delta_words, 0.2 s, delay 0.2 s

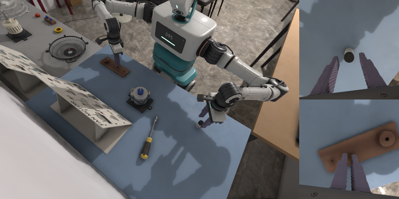R -150 713 694, 0 100 -1, -41 1 91, 9. L 324 689 305, 0 100 0, 2 0 100, 47. Base. Camera 1715, 7 85 52, 100 -8 0

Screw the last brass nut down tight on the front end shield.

R right 28 up 38 near 62 tipaway 0 close 9 L down 1 near 1 tipaway 0 B500500500
